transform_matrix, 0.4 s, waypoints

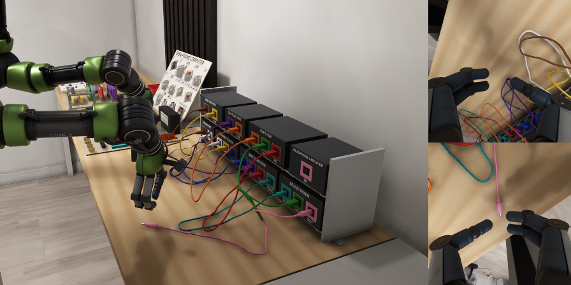R 318 -191 848, -4 4 -100, -65 -76 0, 21, tips 0 -20 130, 12 18 131, -12 18 131. L 383 110 896, 2 -3 -100, 87 49 0, 32, tips 0 25 130, 12 -24 131, -12 -24 131. Base. Camera 114 -978 1305, 39 85 -36, 91 -42 0
right matrix: 0.757 -0.652 -0.040 0.318 -0.651 -0.758 0.038 -0.191 -0.055 -0.003 -0.998 0.848; gripper: 0.021; thumb: 0.000 -0.020 0.130; index: 0.012 0.018 0.131; middle: -0.012 0.018 0.131
left matrix: -0.492 0.871 0.018 0.383 0.870 0.492 -0.025 0.110 -0.031 0.003 -1.000 0.896; gripper: 0.032; thumb: 0.000 0.025 0.130; index: 0.012 -0.024 0.131; middle: -0.012 -0.024 0.131
base: 0.000 0.000 0.000

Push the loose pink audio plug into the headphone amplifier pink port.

right matrix: 0.759 -0.650 -0.036 0.317 -0.649 -0.760 0.039 -0.189 -0.053 -0.006 -0.999 0.800; thumb: 0.000 -0.020 0.129
left matrix: -0.492 0.871 0.018 0.383 0.870 0.492 -0.025 0.110 -0.030 0.003 -1.000 0.896; gripper: 0.031
base: 0.000 0.000 0.001
